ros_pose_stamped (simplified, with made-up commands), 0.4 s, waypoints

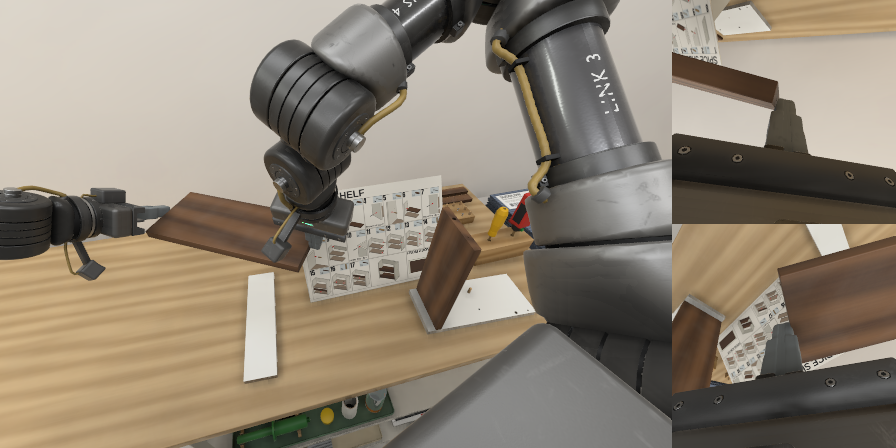R 440 -192 345, 29 -15 -94, 71 70 11, 0. L 669 30 346, 48 -70 -53, 79 60 -7, 0. Base. Head -31 42. Camera 123 -44 699, 64 -38 -67, -51 -86 0
right_pose: {position: {x: 0.4402, y: -0.1920, z: 0.3450}, orientation: {x: 0.388, y: 0.906, z: -0.010, w: 0.167}}
right_gripper: {position: 0.0000}
left_pose: {position: {x: 0.6690, y: 0.0305, z: 0.3458}, orientation: {x: 0.374, y: 0.791, z: -0.241, w: 0.419}}
left_gripper: {position: 0.0000}
base: {forward: 0.0000, left: 0.0000, turn_left: 0.000}
head: {pan: -0.539, tilt: 0.732}

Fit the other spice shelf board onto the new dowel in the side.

right_pose: {position: {x: 0.4422, y: -0.1873, z: 0.3470}, orientation: {x: 0.387, y: 0.906, z: -0.001, w: 0.172}}
right_gripper: {position: 0.0003}
left_pose: {position: {x: 0.6633, y: 0.0254, z: 0.3474}, orientation: {x: 0.379, y: 0.787, z: -0.251, w: 0.417}}
base: {forward: 0.0045, left: -0.0005, turn_left: -0.197}
head: {pan: -0.541, tilt: 0.732}
